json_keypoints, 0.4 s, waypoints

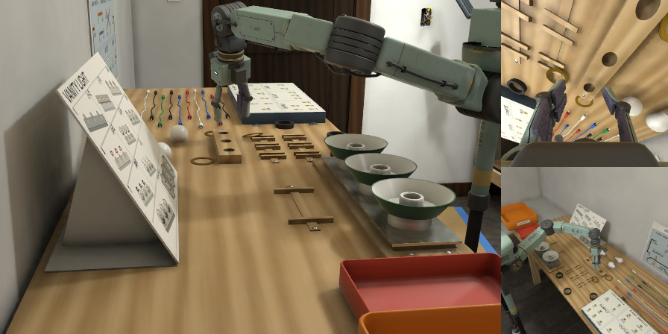R 716 -348 934, -6 -28 -96, 94 32 -16, 63. Base. Camera 1029 1040 1253, -24 -92 -31, -97 25 1
{"arm": {"points": [723.6, -313.8, 1049.1, 677.0, -360.9, 940.7, 755.0, -334.6, 927.8]}, "base": [0.0, 0.0, 0.000]}

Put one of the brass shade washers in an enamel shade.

{"arm": {"points": [738.8, -415.6, 1026.3, 699.6, -456.8, 912.7, 780.5, -436.9, 908.2]}, "base": [0.2, 0.2, 0.000]}
